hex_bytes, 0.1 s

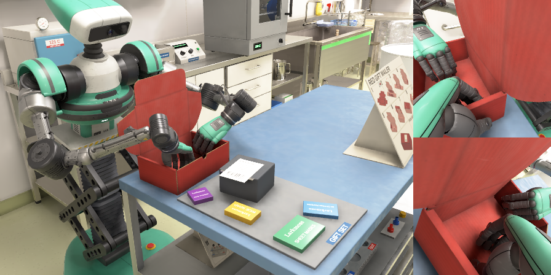R -116 557 1023, 1 100 1, 29 -1 96, 24, tips 16 28 124, 22 66 125, 4 67 125, -12 67 122, -27 70 109. L -41 541 1190, -36 86 35, 70 0 71, 5, tips 15 -35 124, 21 -55 124, 4 -55 124, -13 -53 122, -27 -56 109. Base. Camera 1424, -1 39 92, 100 3 0

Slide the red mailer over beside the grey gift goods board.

800800800800800800B37800800800800800800800800800800800800800800800800800800800800800FFF800800800800800800800800800800800800800800800800804800
